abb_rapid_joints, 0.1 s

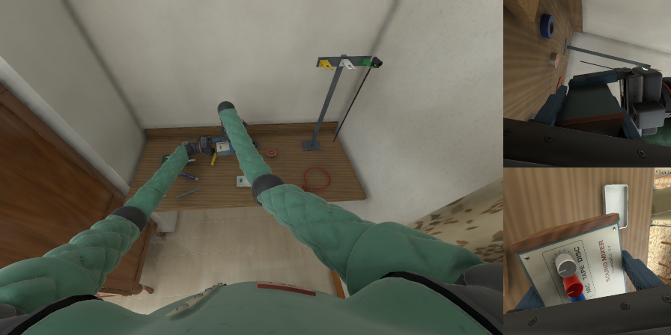R joints 44 -16 -9 48 -1 -114 102, 880 63 132, -38 -4 -92, -92 -11 38, 92. L joints 35 19 -34 52 129 -70 -15, 914 102 131, 13 -99 0, 0 0 100, 58. Torso joints 945. Camera 166 -1 898, 60 -4 -80, -6 -100 0
T_ROB_R: MoveAbsJ [43.9,-16.4,-9.0,47.8,-1.1,-114.5,101.8], vmax, fine, tool0;
T_ROB_R: g_MoveTo 91.8;
T_ROB_L: MoveAbsJ [35.1,18.8,-34.4,52.3,128.6,-69.8,-15.0], vmax, fine, tool0;
T_ROB_L: g_MoveTo 58.4;
Set_torso [944.8];

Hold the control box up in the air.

T_ROB_R: MoveAbsJ [43.5,-16.3,-8.9,47.7,-1.0,-114.6,101.6], vmax, fine, tool0;
T_ROB_R: g_MoveTo 109.8;
T_ROB_L: MoveAbsJ [35.2,18.8,-34.6,52.2,128.5,-69.9,-15.0], vmax, fine, tool0;
T_ROB_L: g_MoveTo 48.6;
